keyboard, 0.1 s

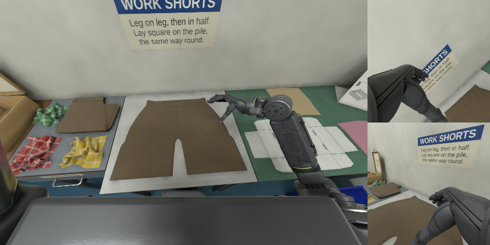R 125 385 313, -67 74 -9, -34 -20 92, 81, tips 13 -10 103, 18 89 104, 3 90 105, -11 90 102, -24 88 86. L -5 4 442, 0 100 0, 0 0 -100, 81, tips 13 10 103, 18 -89 104, 3 -90 105, -11 -90 102, -24 -88 86. Base. Head 0 56. Camera 1389, 0 83 56, 100 0 0

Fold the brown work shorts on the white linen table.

R> a40 r11 s11 i3 q6
